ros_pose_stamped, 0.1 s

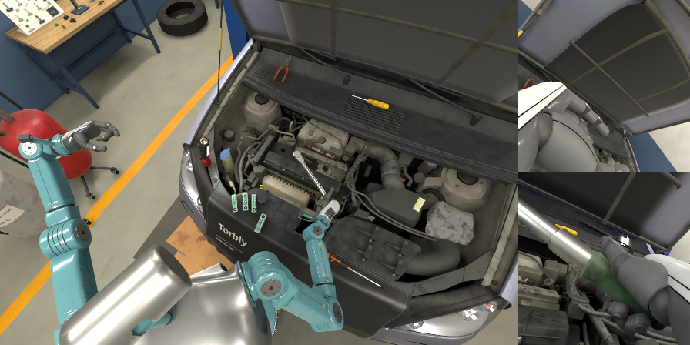R 254 -638 933, 48 -40 -78, 10 -86 49, 0, tips 66 100 72, 21 37 74, 5 34 65. L 531 37 1460, -73 -68 -1, -68 73 0, 25, tips 15 -19 124, 15 -74 125, 6 -43 74. Base. Camera -33 -241 2006, 46 -13 -88, -38 -92 -7
right_pose: {position: {x: 0.2536, y: -0.6382, z: 0.9327}, orientation: {x: 0.938, y: 0.108, z: 0.227, w: 0.237}}
right_gripper: {position: 0.0000}
right_thumb: {thumb_x: 0.0658, thumb_y: 0.0995, thumb_z: 0.0720}
right_index: {index_x: 0.0214, index_y: 0.0370, index_z: 0.0743}
right_middle: {middle_x: 0.0051, middle_y: 0.0336, middle_z: 0.0646}
left_pose: {position: {x: 0.5314, y: 0.0371, z: 1.4599}, orientation: {x: 0.259, y: -0.661, z: 0.258, w: 0.656}}
left_gripper: {position: 0.0248}
left_thumb: {thumb_x: 0.0154, thumb_y: -0.0191, thumb_z: 0.1241}
left_index: {index_x: 0.0150, index_y: -0.0743, index_z: 0.1251}
left_middle: {middle_x: 0.0061, middle_y: -0.0434, middle_z: 0.0739}
base: {forward: 0.0000, left: 0.0000, turn_left: 0.000}

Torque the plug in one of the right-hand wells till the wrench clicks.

right_pose: {position: {x: 0.2527, y: -0.6254, z: 0.9216}, orientation: {x: 0.943, y: 0.092, z: 0.197, w: 0.252}}
right_thumb: {thumb_x: 0.0641, thumb_y: 0.0957, thumb_z: 0.0796}
right_index: {index_x: 0.0216, index_y: 0.0372, index_z: 0.0662}
right_middle: {middle_x: 0.0053, middle_y: 0.0388, middle_z: 0.0549}
left_pose: {position: {x: 0.5321, y: 0.0390, z: 1.4594}, orientation: {x: 0.259, y: -0.660, z: 0.259, w: 0.656}}
left_gripper: {position: 0.0251}
left_thumb: {thumb_x: 0.0153, thumb_y: -0.0185, thumb_z: 0.1241}
left_index: {index_x: 0.0151, index_y: -0.0737, index_z: 0.1250}
left_middle: {middle_x: 0.0058, middle_y: -0.0438, middle_z: 0.0733}
